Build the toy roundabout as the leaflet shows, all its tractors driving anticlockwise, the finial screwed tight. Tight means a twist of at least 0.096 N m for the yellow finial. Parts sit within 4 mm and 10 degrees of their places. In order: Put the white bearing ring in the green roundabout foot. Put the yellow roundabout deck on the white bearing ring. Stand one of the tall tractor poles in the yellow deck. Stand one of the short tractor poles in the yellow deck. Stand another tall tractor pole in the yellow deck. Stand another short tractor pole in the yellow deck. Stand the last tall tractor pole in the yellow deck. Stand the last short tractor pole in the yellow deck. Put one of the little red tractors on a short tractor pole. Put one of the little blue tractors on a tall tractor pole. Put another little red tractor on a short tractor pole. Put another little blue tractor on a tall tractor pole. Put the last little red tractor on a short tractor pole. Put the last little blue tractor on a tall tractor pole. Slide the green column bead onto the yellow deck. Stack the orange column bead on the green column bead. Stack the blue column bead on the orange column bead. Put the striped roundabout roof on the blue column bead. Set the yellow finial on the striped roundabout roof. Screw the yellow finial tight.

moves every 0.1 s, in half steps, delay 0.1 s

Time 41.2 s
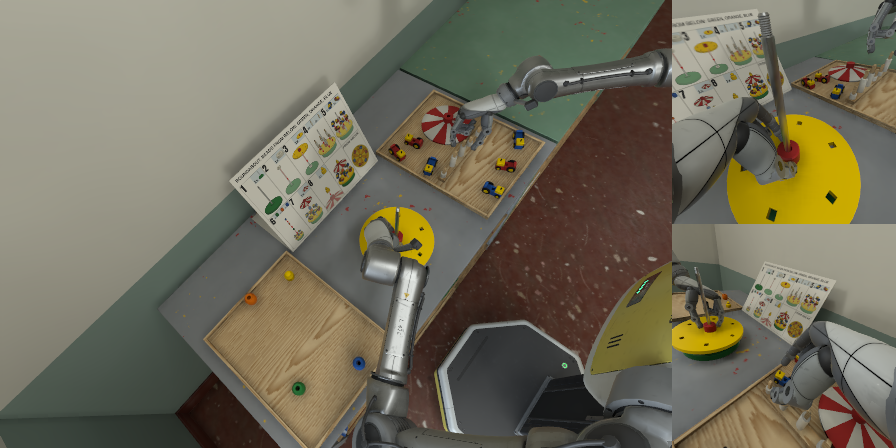C563 R563716417481592467403488522024t514523634i516579636m507547580r489543571e680653405 L510732355540589521544501410024t514477634i518422635m507452568r489453561e498697232

R492522510532500487500 L460476473502500499500t499506500i499494500m500502508r500503507
R492524510532500487500 L444468459t500502500m500501508r500502507
R494526509531500486500 L437466443505502497500m500500506r500501505
R493528507529500487500 L437468428509502495500
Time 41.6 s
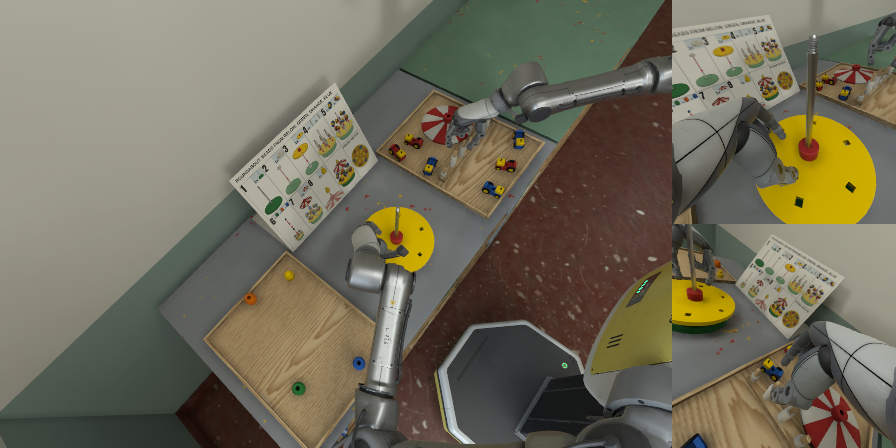C563 R562721420489598486402492520024t514523634i516579636m507547580r489543571e677656406 L501727349540589522544502410031t513482634i517416635m507454577r489456569e494692227

R496528505523500491500 L441472419510502494500
R498524501516502495500 L445472417510504494500r500500501
R502516499 L443472415510504494500
L443472418510502494500
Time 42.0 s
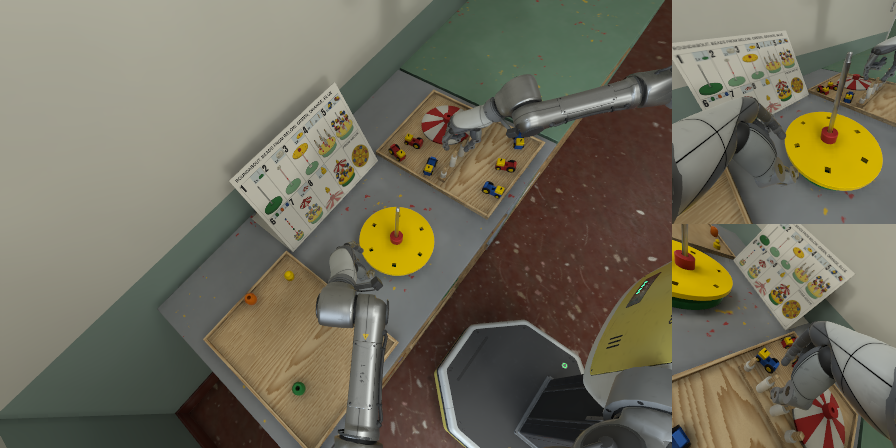C563 R561727422495600501402495520024t514523634i516579636m507547580r489543571e675664404 L487721330544585528542508410032t513482634i517416635m507453580r489456571e488679204

L443474418510502494500
L444474417510502494500
L444474417509502492500
L443474418509504492500
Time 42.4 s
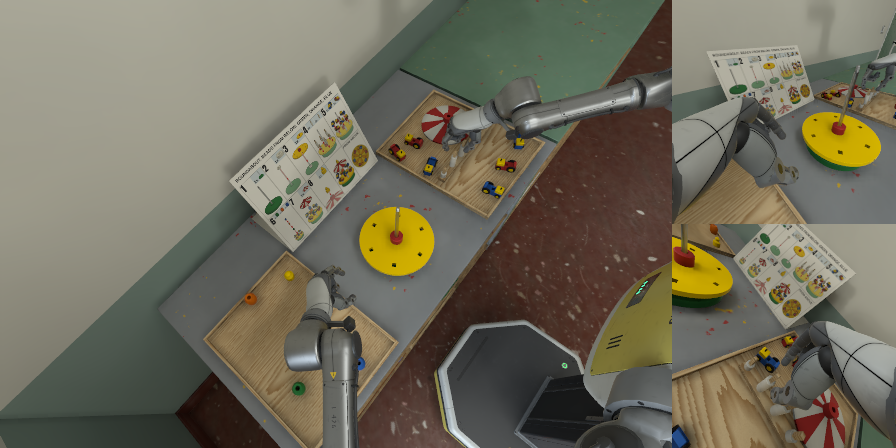C563 R561728422495600501402495520024t514523634i516579636m507547580r489543571e675664404 L475715312548580534542513410032t513482634i517416635m507453580r489456571e487665189

L445474421510504494500
L450474425509504495500
L463482443506502494500
L477490462
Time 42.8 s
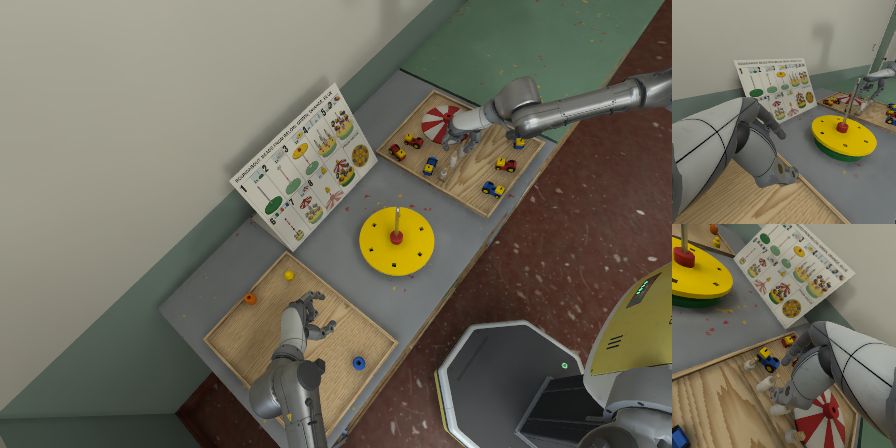C563 R561727422495600501402495520024t514523634i516579636m507547580r489543571e675664404 L464710297552576539541518411032t513482634i517416635m507453580r489456571e490660180

L490496483501502497500
hold
L502500499
hold
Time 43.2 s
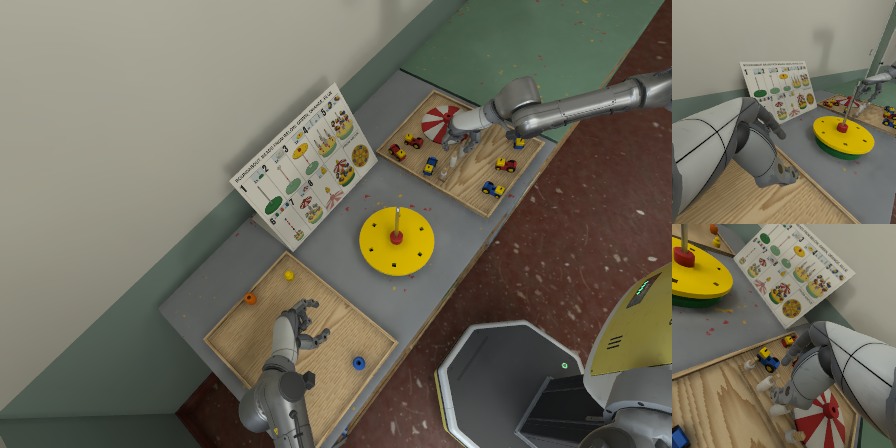C563 R561728422495600501402495520024t514523634i516579636m507547580r489543571e675664404 L463710295553575539540518410032t513482634i517416635m507453580r489456571e491661179

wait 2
R502508499t501503500i500496500
R502522499500498500500t501505500i500494500
R502534499t501505500i500494500
R502540499t501504500i500494500
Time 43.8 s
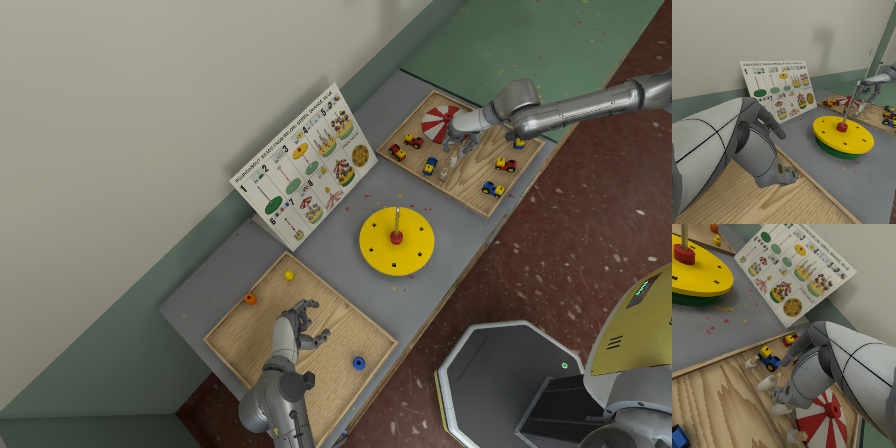C563 R561731422495600501402495519018t515526634i516575636m507547580r489543571e674666403 L463710295553575539540518410032t513482634i517416635m507453580r489456571e491661179

R502536499t501504500i500494500
R502524499i500494499
R502512499t500504500i500494499
R502504499t500503500i500494500
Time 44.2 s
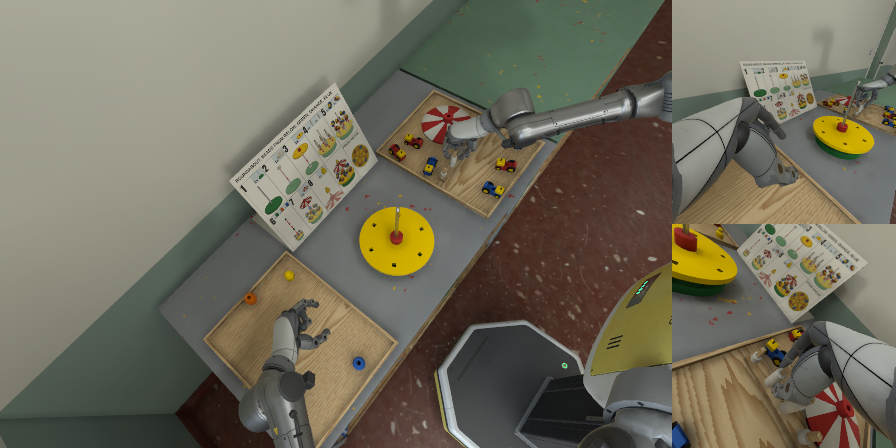C563 R561738422495600500402495519010t515530634i517567635m507547580r489543571e673670402 L463710295553575539540517410032t513482634i517416635m507453580r489456571e491661179

Rt500504500i500496500
Rt501504500i501496500
Rt500501499
Rt500506499i501493498m500500499r500500499
